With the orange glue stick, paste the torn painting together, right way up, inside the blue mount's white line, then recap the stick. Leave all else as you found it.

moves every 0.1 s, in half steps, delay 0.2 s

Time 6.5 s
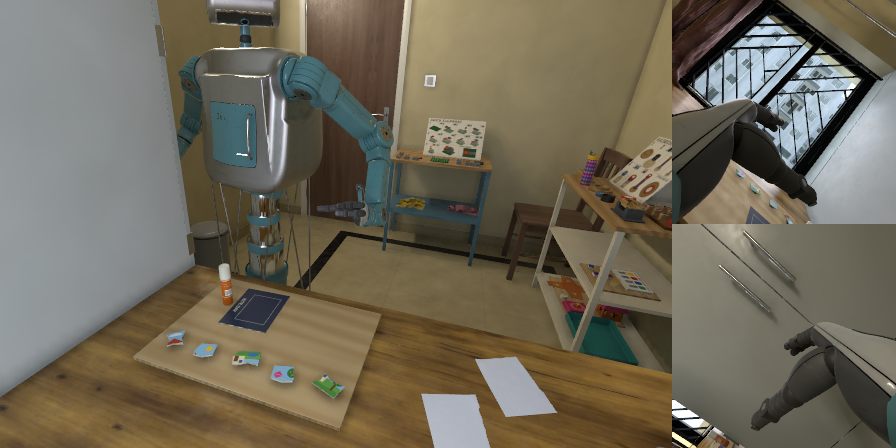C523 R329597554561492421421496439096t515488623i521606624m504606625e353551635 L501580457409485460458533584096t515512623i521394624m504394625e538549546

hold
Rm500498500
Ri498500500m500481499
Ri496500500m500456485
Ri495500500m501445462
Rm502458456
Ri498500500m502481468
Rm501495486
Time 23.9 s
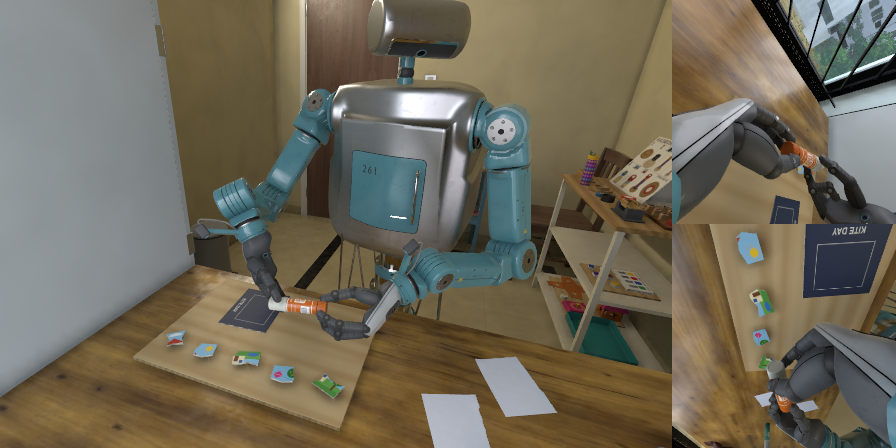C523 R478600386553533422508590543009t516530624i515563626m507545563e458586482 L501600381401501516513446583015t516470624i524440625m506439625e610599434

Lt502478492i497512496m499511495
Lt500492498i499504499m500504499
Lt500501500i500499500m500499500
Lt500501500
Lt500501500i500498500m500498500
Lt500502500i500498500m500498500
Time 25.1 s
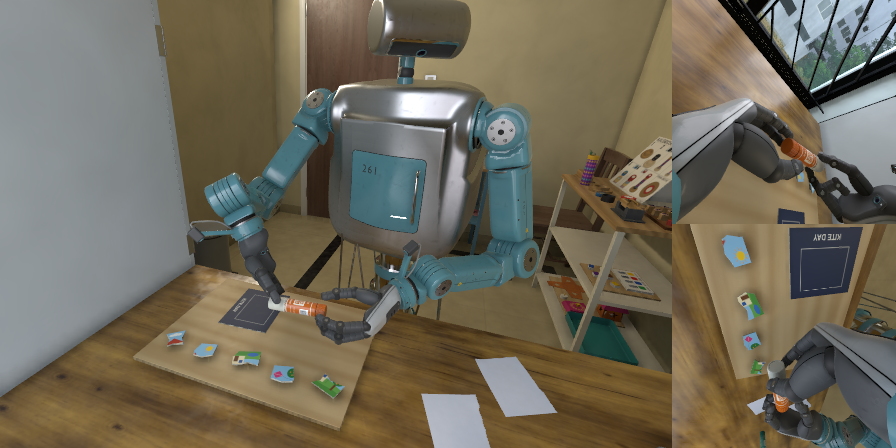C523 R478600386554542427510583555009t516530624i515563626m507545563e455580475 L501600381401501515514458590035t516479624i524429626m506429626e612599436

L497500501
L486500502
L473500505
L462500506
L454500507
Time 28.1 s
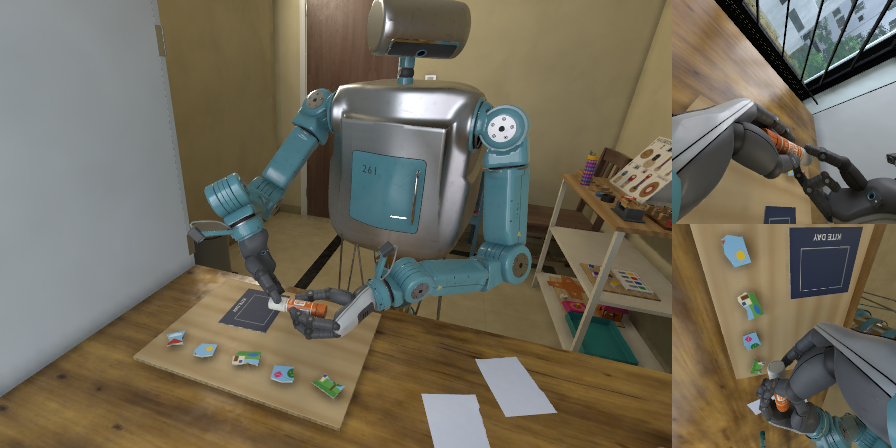C523 R478600386554542427510583555009t516530624i515563626m507545563e456580475 L489600382402500522520458589015t515470624i524439626m505439625e603599429

Rt504539481i509460478
Ri509460477
hold
hold
L503500499
R495500502 L505500498
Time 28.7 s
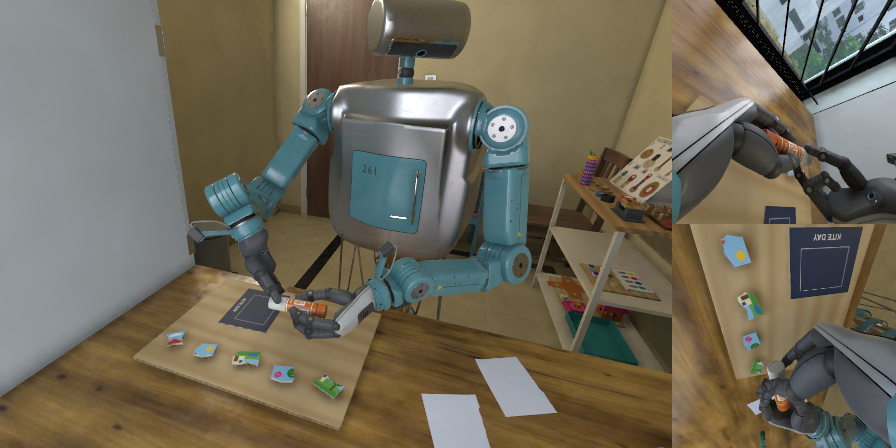C523 R478600386554542427510583555009t515530624i515563625m507545563e456580475 L489600382402500522520458589015t515470624i524440625m505439625e603599429

R492500503 L508500497
R487500503 L510500498
R485500504 L513500495
R482500505 L516502495
R479500506 L517502493
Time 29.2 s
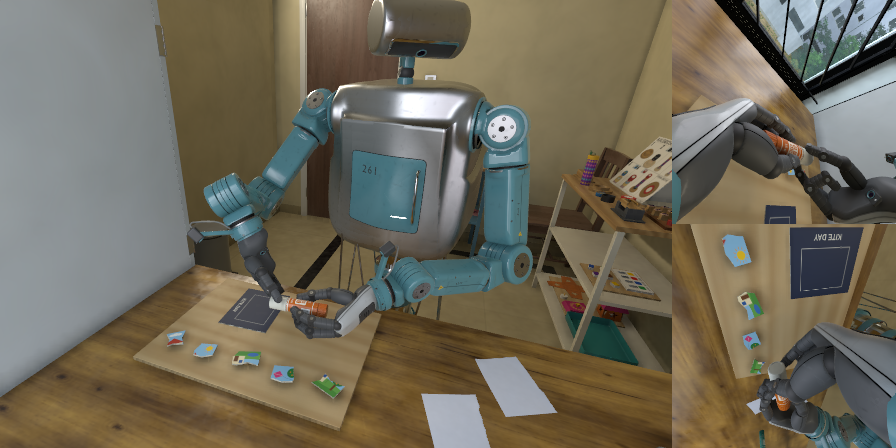C523 R478600386554541427510583554009t513530624i515563625m507545563e455580475 L489600383403500522520458589015t515470624i524440625m505439625e604599429

R489500504t508540480i508461478 L511500496
hold
hold
L500500500
hold
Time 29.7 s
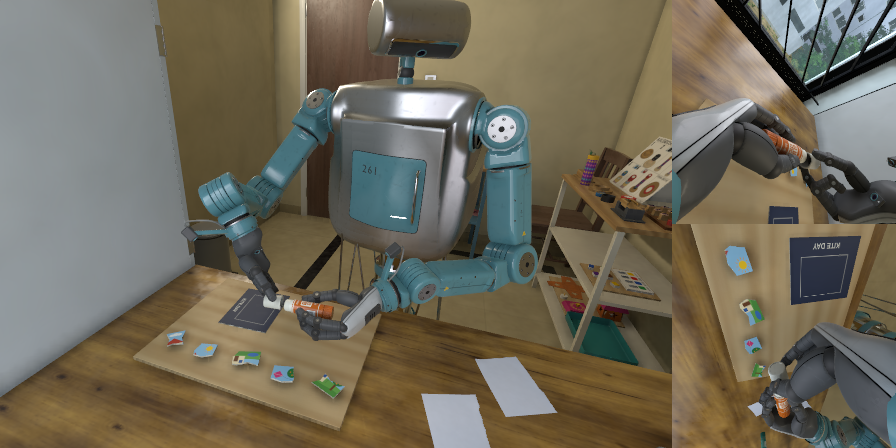C523 R475600387554542427510583555009t512530624i516563625m507545563e454580476 L492600382402500522520458589015t515470624i524440625m505439625e606598428

hold
R496500505498498504500t510536484i507464482 L507500499t503473489m501513494
R492504507496494509500t510533486i506467484 L514500498t503474490i497513495m501512494
R498512513489486522500t509531488i505469486 L521500499496502498500t503475490
R512520517483478534500t505529488i505471487 L522500500495502496500t503478492i497511496m499510495
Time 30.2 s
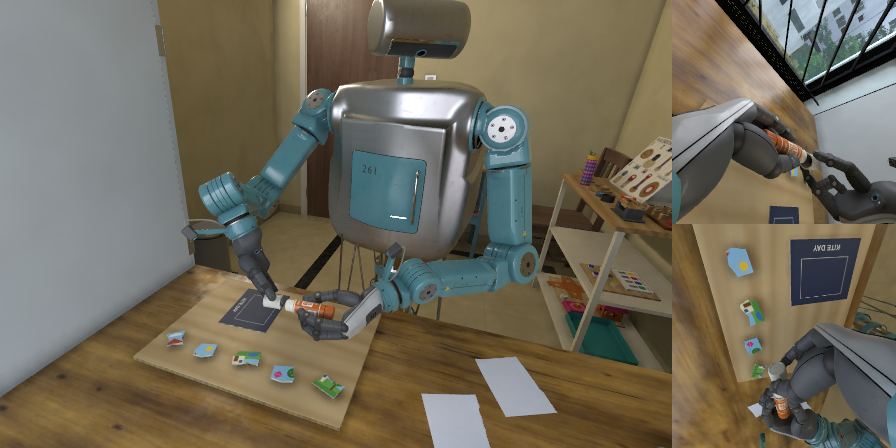C523 R475600387554542427508584554009t513530624i515563625m507545563e454580476 L493600382402500522520458589015t515470624i524440625m506439625e607598428

R528526520478472545500t502528489i505473488 L524502501493504492500t503480493i498511496m499510496
R537528520474468552500t502527490 L528502502489504490500
R541530520474466554500t501526490i503473488 L531502504486506487500t503479493
R543530521474466554500i504474489 L535502506486506484500
R543530521474466554500e495508529 L534502508482508482500
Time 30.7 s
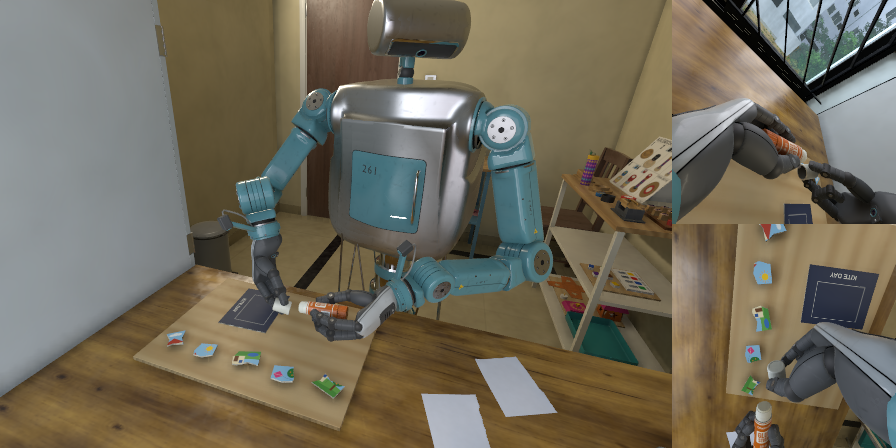C523 R480606392553549431465587535009t517530624i516563626m507545563e453583482 L499601382403508524520463591016t515470624i524440625m506439625e613596426

R542532523475466555500t502525491 L536502509480508481500
R542532523475466555500i505475490 L535504510479508479500
R542530523474466554500 L535504510479508479500
R543530521474466554500t502525491 L535502510479510479500
R543530521474466554500 L535502510479510479500
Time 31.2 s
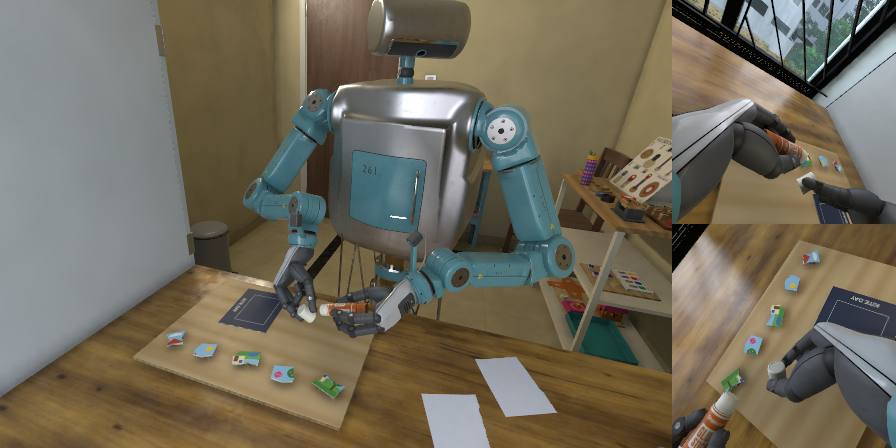C523 R491615398547559434421562499009t517529624i515563625m507545563e453586490 L509603384408529528521475595016t515470624i524440625m506439625e623592424

R541532520474466554500e506508519 L534504512479510479500
R537532520475468550500e505506516 L534504512480508481500
R530532517481476539500e507508512 L532504511480508481500
R521532512484482528500 L530502511480508481500
R511528505490490515500 L527502509484508483500
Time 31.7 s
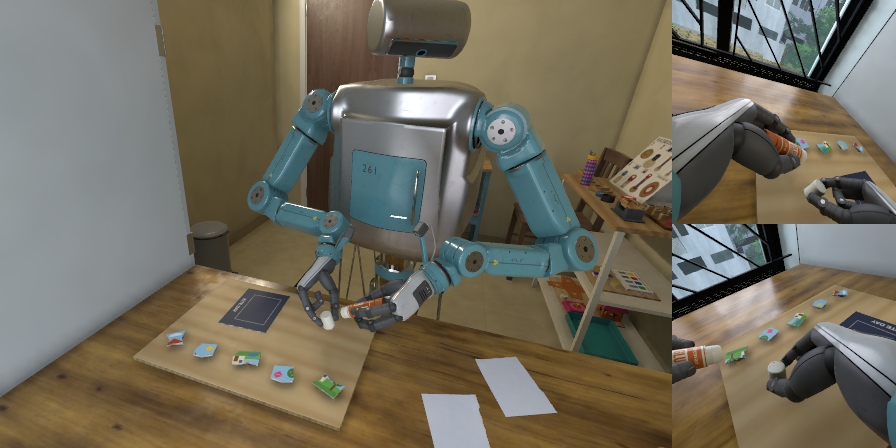C523 R502623404538564433408516463009t517529624i515563625m507545563e455588495 L518604387418550527525489596016t515470624i524440625m506439625e632587421

R504526502 L522502509487506485500
R502520501 L521502508486506487500
R500514500 L519502507488506488500
L512502503
hold
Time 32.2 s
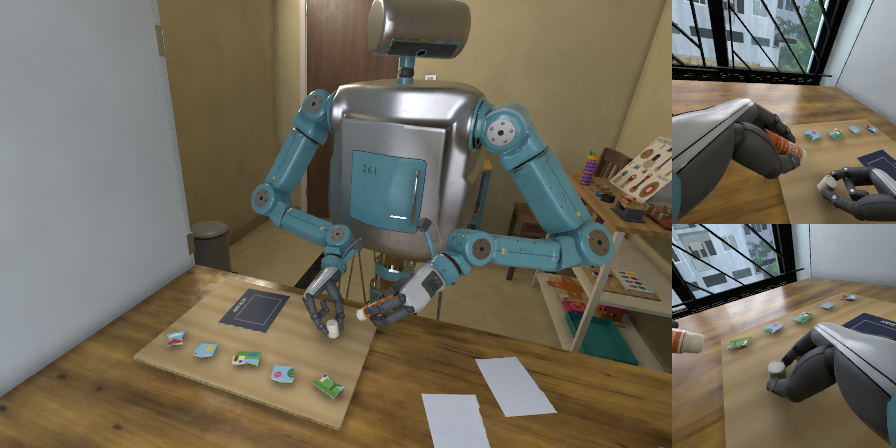C523 R504630405536564432410505457009t517529624i515563625m507545563e457590497 L525605389428565524530499595016t515470624i524440625m506439625e637583420

L500500500500500500500
hold
R500500500
hold
Rt501519494i503481493
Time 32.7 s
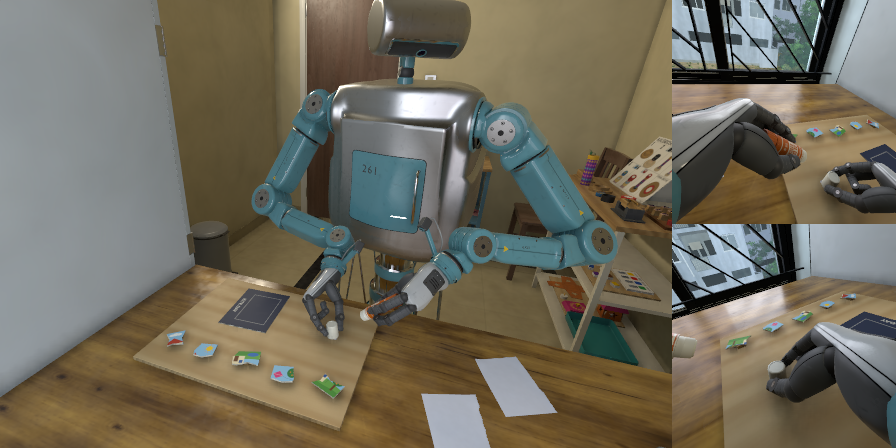C523 R504630405536564432410505457009t517529624i515563625m507545563e457590497 L526606390429567523531500595016t515470624i524440625m506439625e639582419

Rt500506498i501493498
Rt500499500i500501500
Rt500499500i500501500
Rt500499500i500502500
Rt500498500i500502500
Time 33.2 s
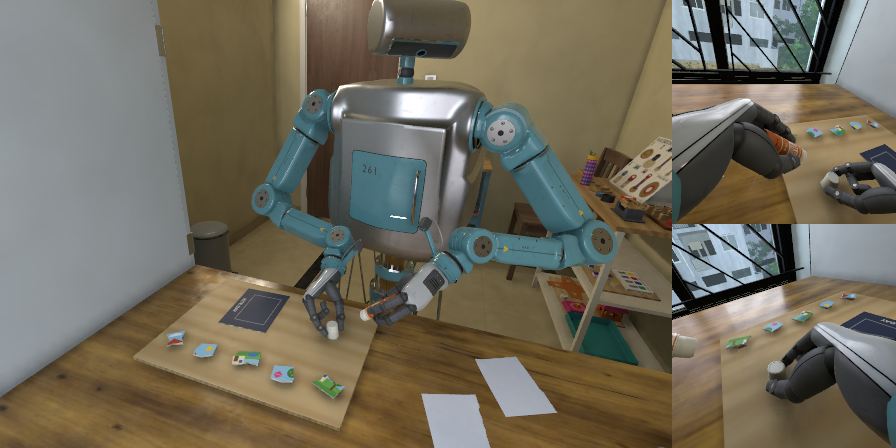C523 R504630405536564432410505457012t516527624i515564626m507545563e457590497 L526606390429567523531500595016t515470624i524440625m506439625e639582419

Rt500495500i500505500m500500502
Rt499492500i500508500m500499506
Rt499495500
Rm500500506
Rm499500506
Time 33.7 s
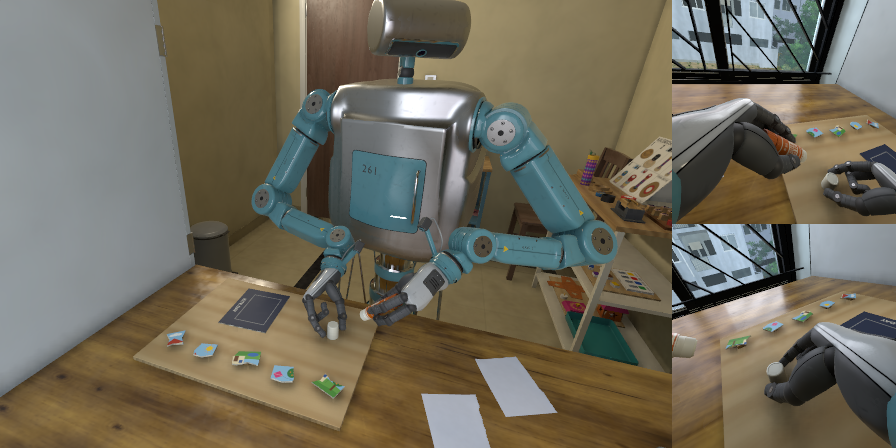C523 R504630405536564432410505457021t516521625i515571626m507544566e457590497 L526606390429567523531500595016t515470624i524440625m506439625e639582419

hold
R500498500t500499500i500501500m500500503
R498492504t500493500i500507500
R496482509t500488500i500512500m500500501
R491474513t500486500i500514500
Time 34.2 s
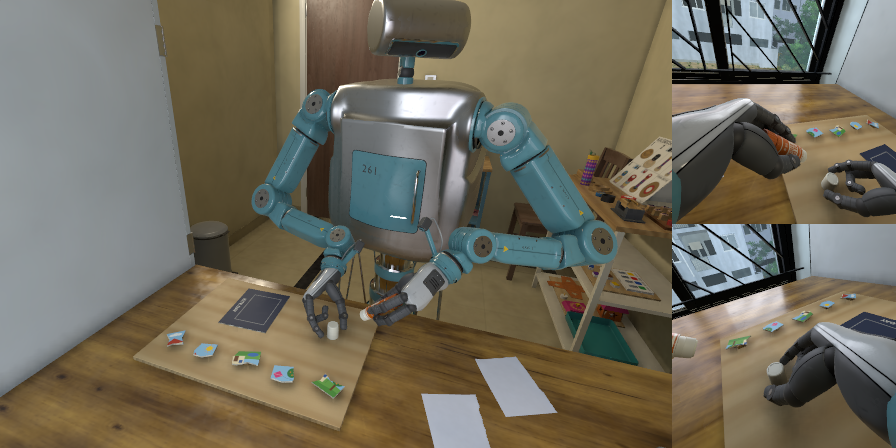C523 R504630405536564432410505457025t515519625i515574626m506544573e457590497 L526606390429567523531500595016t515470624i524440625m506439625e639582419

R489466517e479488507
R490458520e477486506
R491454518
R492456516
R494460513
